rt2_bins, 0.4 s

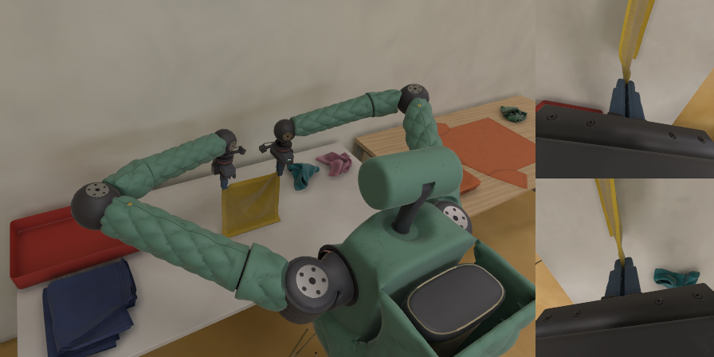R 694 -66 1052, 0 0 -100, 100 0 0, 3. L 692 188 1068, 0 0 -100, -100 -1 0, 2. Base. Camera -257 600 1990, 64 -41 -65, -48 -88 9

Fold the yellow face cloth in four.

0 164 128 101 128 128 128 254 164 128 101 128 128 128 251 128 128 128
